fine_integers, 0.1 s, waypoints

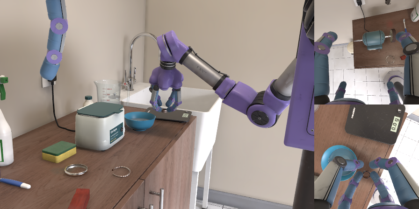R 588 -481 106, 16 -30 -94, -94 25 -24, 31, tips 0 -25 177, 23 0 176, 2 26 177, -26 -2 177. L 471 416 425, 49 18 -85, 64 -74 21, 195, tips 0 110 179, 110 0 179, 0 -110 179, -110 0 179. Camera 95 673 442, 40 -88 -26, -90 -43 5
58844,-48143,10621,18222,-24358,5251,3065,0,-2458,17679,2308,-1,17616,205,2568,17707,-2649,-197,17723,47092,41556,42485,27850,11292,8490,19540,0,10979,17881,10987,-3,17877,1,-10987,17877,-10986,2,17877

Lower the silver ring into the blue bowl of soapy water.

61148,-47405,10865,21124,-22477,5220,2909,0,-2525,17734,2405,-1,17665,-12,2372,17627,-2473,23,17627,47109,41554,42485,27847,11289,8488,19540,0,10979,17881,10987,-3,17877,1,-10987,17877,-10986,2,17877
